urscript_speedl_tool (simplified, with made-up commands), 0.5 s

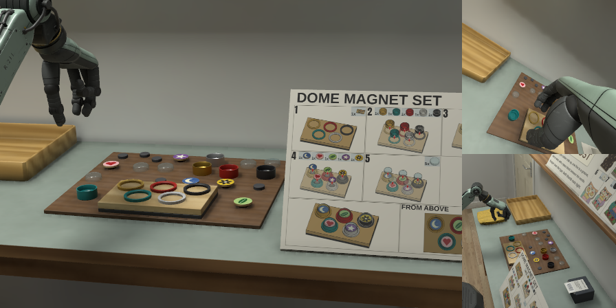R -330 402 1469, -1 100 0, 40 0 92, 51, tips 20 21 149, 31 91 150, 8 91 150, -13 48 80. Base. Camera 622, -1 32 95, 100 3 0

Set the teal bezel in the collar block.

speedl(in_tool([0.000, 0.000, 0.000, 0.00, 0.00, 0.00]), a=5)
rq_move(141)
set_thumb([0.000, 0.000, 0.000])
set_index([0.000, 0.000, 0.000])
set_middle([0.000, 0.000, 0.000])
set_ring([0.000, 0.000, 0.000])
set_base([0.142, 0.003, 0.078])
